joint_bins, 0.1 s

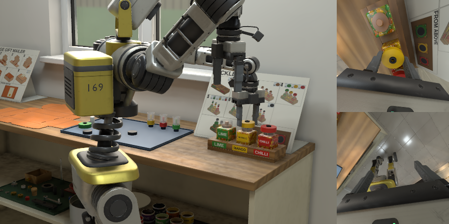R joints -18 130 48 130 -46 82 -120, 279 -197 1180, 0 0 -100, 0 -100 0, 110. L joints 88 23 -96 69 -90 83 -44, 546 132 968, 0 0 -100, 100 2 0, 54. Torso joints 471. Base. Camera -405 -1454 1427, 37 90 -23, 93 -37 1

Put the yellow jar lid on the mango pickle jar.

128 128 128 128 128 128 128 255 128 129 128 130 127 128 93 112 128 128 128 128
